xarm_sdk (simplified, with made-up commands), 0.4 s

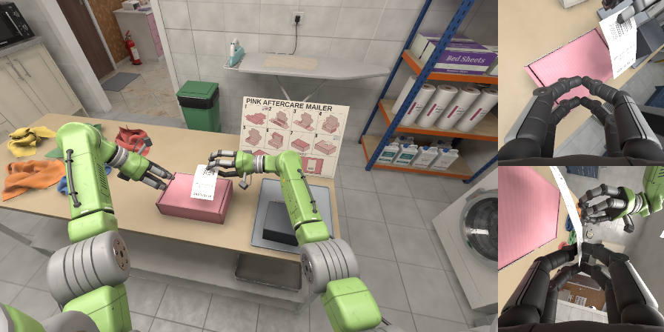R 610 133 1005, 13 98 -15, -19 17 97, 0, tips 18 -4 146, 18 6 146, -18 5 145, -18 -5 145. L 555 275 983, 17 -55 -82, -72 -63 27, 0, tips 18 7 146, 18 -6 146, -18 -7 146, -18 6 146. Base. Head 0 46. Camera 114 2 1517, 69 1 -72, 1 -100 0
right.set_servo_cartesian([609.7, 133.0, 1004.7, 98.6, 12.1, 174.1])
right.set_gripper_position(0)
right.move_thumb(18.5, -4.3, 145.7)
right.move_index(18.4, 5.8, 145.6)
right.move_middle(-18.4, 4.8, 145.3)
right.move_ring(-18.4, -4.8, 145.0)
left.set_servo_cartesian([554.6, 275.1, 982.5, 161.8, -30.4, -39.3])
left.set_gripper_position(0)
left.move_thumb(18.4, 7.1, 146.0)
left.move_index(18.4, -6.0, 146.2)
left.move_middle(-18.4, -6.9, 145.5)
left.move_ring(-18.4, 6.2, 145.6)
base.move(0.0, 0.0, 0.0)
head.move(0.5, 46.2)

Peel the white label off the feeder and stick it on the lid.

right.set_servo_cartesian([618.3, 200.7, 987.7, 98.9, 13.8, 174.1])
right.set_gripper_position(1)
right.move_thumb(18.5, 17.5, 132.2)
right.move_index(18.4, -25.8, 124.8)
right.move_middle(-18.4, -26.0, 124.4)
right.move_ring(-18.4, 25.7, 125.1)
left.set_servo_cartesian([554.8, 275.2, 982.3, 161.7, -30.4, -39.3])
left.set_gripper_position(2)
left.move_thumb(18.4, 4.3, 144.8)
left.move_index(18.4, -2.7, 145.0)
left.move_middle(-18.4, -3.6, 144.1)
left.move_ring(-18.4, 2.8, 145.1)
base.move(0.1, 0.0, 0.0)
